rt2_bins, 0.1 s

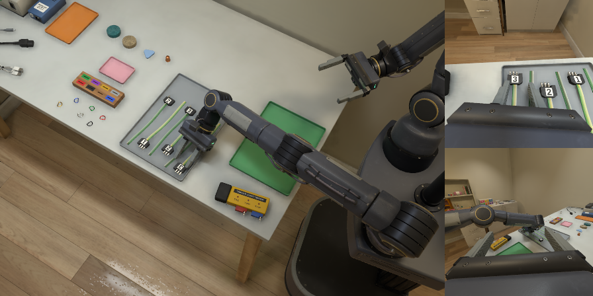R 353 -150 286, 73 68 -10, 68 -73 2, 110. L 708 123 22, 24 69 -68, 95 -33 1, 39. Camera 383 729 1358, 15 -46 -88, -93 -37 4

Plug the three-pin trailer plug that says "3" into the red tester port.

0 128 128 128 128 128 128 0 127 129 128 128 128 128 165
